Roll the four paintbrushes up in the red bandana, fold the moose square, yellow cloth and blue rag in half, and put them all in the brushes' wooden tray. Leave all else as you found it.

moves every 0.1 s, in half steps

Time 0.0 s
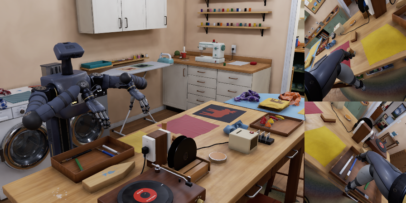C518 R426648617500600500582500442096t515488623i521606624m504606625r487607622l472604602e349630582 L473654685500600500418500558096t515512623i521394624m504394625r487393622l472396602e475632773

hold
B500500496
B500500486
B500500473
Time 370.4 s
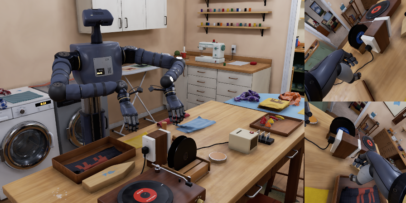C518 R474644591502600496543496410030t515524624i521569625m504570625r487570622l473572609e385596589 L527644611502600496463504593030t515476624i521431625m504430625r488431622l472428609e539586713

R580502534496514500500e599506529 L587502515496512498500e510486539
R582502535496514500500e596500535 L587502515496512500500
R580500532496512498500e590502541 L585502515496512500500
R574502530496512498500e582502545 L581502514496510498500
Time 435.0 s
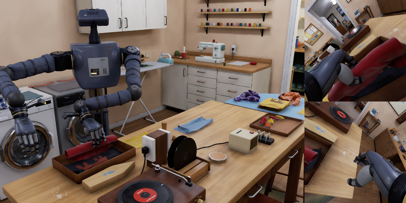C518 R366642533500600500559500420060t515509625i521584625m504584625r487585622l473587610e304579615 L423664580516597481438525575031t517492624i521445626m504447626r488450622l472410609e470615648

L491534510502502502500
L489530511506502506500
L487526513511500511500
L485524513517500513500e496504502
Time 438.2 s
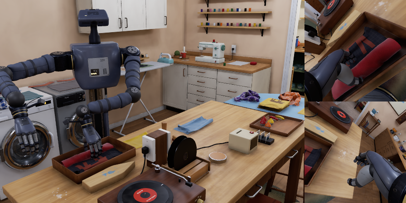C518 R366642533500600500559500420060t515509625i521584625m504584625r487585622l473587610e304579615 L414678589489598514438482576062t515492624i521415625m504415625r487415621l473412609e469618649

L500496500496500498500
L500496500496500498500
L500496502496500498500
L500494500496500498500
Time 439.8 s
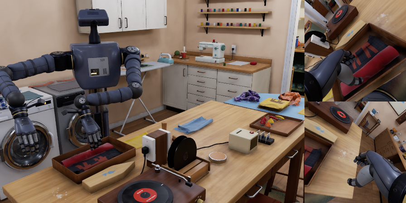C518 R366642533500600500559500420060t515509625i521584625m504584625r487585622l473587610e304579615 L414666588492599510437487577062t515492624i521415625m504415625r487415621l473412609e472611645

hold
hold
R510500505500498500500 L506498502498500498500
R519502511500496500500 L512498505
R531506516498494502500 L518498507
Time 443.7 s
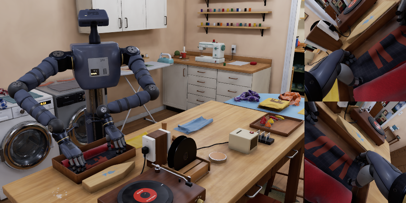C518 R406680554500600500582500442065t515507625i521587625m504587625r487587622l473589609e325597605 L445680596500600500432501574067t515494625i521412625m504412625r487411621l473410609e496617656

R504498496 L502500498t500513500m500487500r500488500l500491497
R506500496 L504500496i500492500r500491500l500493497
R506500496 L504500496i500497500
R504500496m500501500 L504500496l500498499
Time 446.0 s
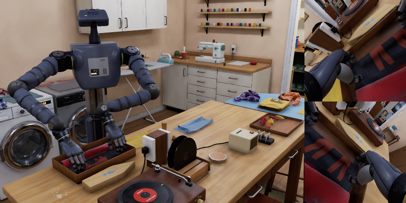C518 R407677554500600500582500442046t516519624i521579625m504582625r487585622l473587609e325595605 L446677595500600500432501574053t515484625i521417626m504416625r487415622l472413610e496616656

R496506504 L496506506i500498500l500499500
R498510502 L498508504m500499500
R498510500t500498500 L500510500
R500510500 L500510500
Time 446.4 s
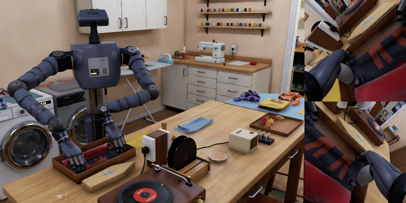C518 R406679554500600500582500442060t515510624i521584625m504584625r487585622l473587609e325596605 L445679596500600500432500574062t515492625i521415625m504415625r487414622l472412610e496617657

R500510502 L500510500
R500508502 L500508500
R500506500 L500506500
hold
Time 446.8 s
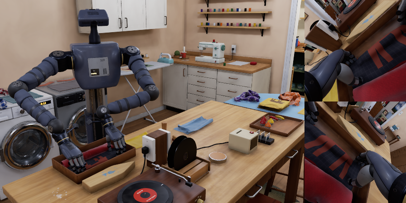C518 R406681554500600500582500442060t515509625i521584625m504584625r487585622l473587609e326597605 L445681595501600500432501574062t515492625i521415625m504415625r487414622l472412610e495618657

L500502502
hold
hold
R500504500498500498500 L500504500t500500499
Rm500500501 L500506500
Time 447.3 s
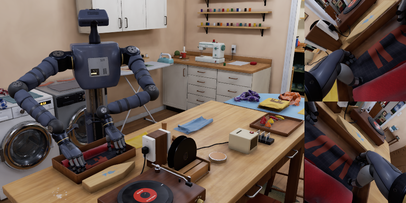C518 R406681554501600499582499442061t515509624i521584625m504584625r487585622l473587609e325597605 L445681596501600500432501574062t515492624i521415625m504415625r487414622l472412610e495618657

R500506502
R500506500
Rt501501500
hold
Lt500500501
Rt501499500i500502500m500502500r500502500l500501500 Lt500501501i500498500m501499501r500499500l500499500
R502506500t501490500i500510500m500512499r500510500l500506499 Lt500511501i500490500m501490501r500491500l500492497
R504506498t501486500i500512500m500516499r500512500l500508498 L502506498t500518499i500487500m501483500r500486500l500489496
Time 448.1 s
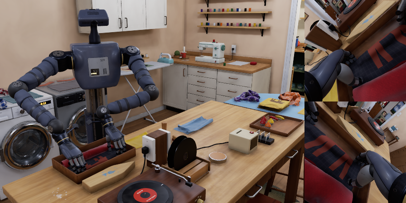C518 R406681554501600499582499442066t514507624i521588625m504587625r487588622l472590609e325597605 L445681596501600499432501574067t515494625i521411626m504413626r487411622l472409609e495618657

R504506496t502485499m500515499 L504506496t500518498i500489500m500482499l500492497
R504504494t501490499m500506500l500504498 L506506496t500512498m500485499l500494497
R504504494t501494499m500498501 L506506494t500501500i500499500m500491499
R504504496 Lt500494502m500499500r500504500l500502501
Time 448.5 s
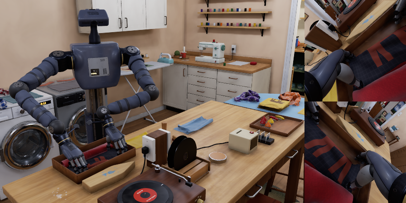C518 R407681553501600500582499442091t516492624i521596625m504600625r487597622l473595607e327597605 L446681595501600499433501574096t515512623i521400626m505395624r487400622l472401605e495618657

R504504496t500500499m500496500 L504504496t500485503i500505501m499507501r500505500
R504504496t500502500 L506504496t500475503i500511502m499511501
Rt499503500m500497500 L506504494t501470502i500514502m500511501
R502502496t499503501 L506506496t501480501i500509501r500501500l500501500
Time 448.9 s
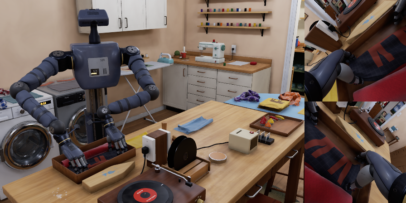C518 R408681553501600499582499442089t516493623i521596625m504597625r487597622l473594607e328598605 L446681594500600500433500574071t515493627i521410627m504404625r487405622l472404607e496617657

R502502496500500500500t499504501m500498501 Lt501493499i500502499r500502500l500502501
Rt499504501 L506508496t500502499i500497499r500503500l500502501
Rt500504501 L504508496t500505499r500504500l500503501
Rt500504501 Lt500504499i500498499m500501500r500505500l500505502
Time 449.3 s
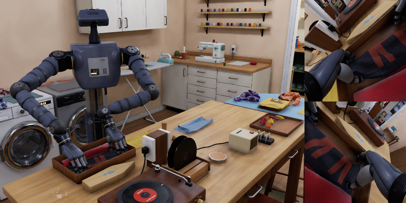C518 R408681552501600499582499442086t515495624i521596625m504595625r487597622l473594607e328598604 L447681594500600500433500574066t515490626i521411627m505408625r487408622l472407608e496617657

Rt500504501 Lt500505499
Lr500503500l500503501
Rt500504500m500501500 Lt500503499i500501499m499502500r500504500l500503500
Li500501500
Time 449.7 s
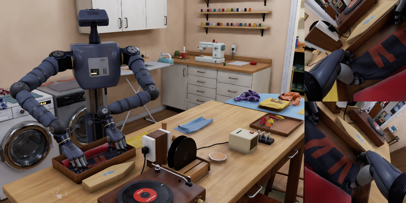C518 R408681552501600499582499442084t515497624i521596625m504595626r487597622l473594607e328598604 L447681594501600499433501574069t515494625i521411625m504409625r487413622l472412609e496617657

Rt500504500 Li500501500r500503500l500502500
Lt500499500i500502500m500503500r500503500l500502500
Rt500507500i500495500m500496500r500497500l499497501 Lr500502500
R500496500m500495500r500496500 L500498502t500500501i500501500r500499500l500499500
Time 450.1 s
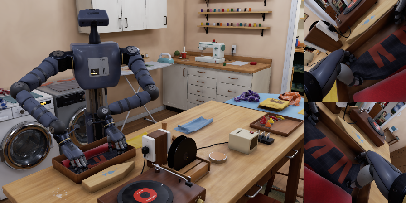C518 R408681552501600499582499442078t515501624i521593625m504593625r487595622l473591609e328598604 L447681594501600500433501574067t515494624i521413625m504411625r487417622l472415609e496617657

R500488500t500505500i500495500r500496500 L500490500t500501500i500499500m500501500r500496500l501498500e504490494
R500478498t500504500m500499500r500492500l500499500 L500478498t500502500i500498500r500494500l500494499
R500470500t500501500i500498500m500499500r500496500l500504499 L500468500l500496499
R498464502500502500500t500499500r500499500 L500464504
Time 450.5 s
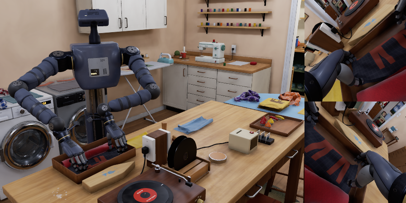C518 R408676552501600499582499442070t515505624i521590625m504590625r487589622l473588609e326596604 L447676594500600500433500574069t515495625i521411625m504411625r487411622l472409608e497615656

R496460504t500499500 L500460504l500499500
R496462502500502500500 L502462502
R494466502502502500500 L502468502
R496470502502502500500 L500472502
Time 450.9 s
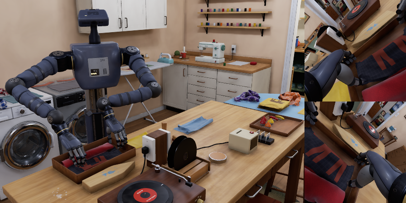C518 R407668553501600500581499441070t515505624i521589625m504590625r487590622l473591609e323592605 L447668594500600500432500574069t515496625i521411625m504411625r487411622l472408608e499613655

R496476502500504502500 L500476504e504486494
R498484504 L500482504
R498488502 L500488502
L500494500
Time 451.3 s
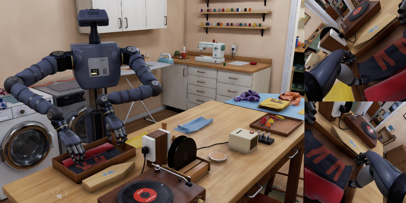C518 R406664553500600499580500439070t515505624i521589625m504590625r487590622l473591609e321590605 L447664595500600500432501574069t515496625i521411625m504411625r487411622l472408608e499611654

R500498500
hold
hold
R502500504502498500500t500509500i500491500m500492500r500492500l500491501 L496502500502502502500t500492500i500509500m500509501r500509500l500508501
R504504508504494502500t500513500i500487500m500488500r500488500l500488501 L494504498502506504500t500489500i500512500m500512501r500512500l500512501
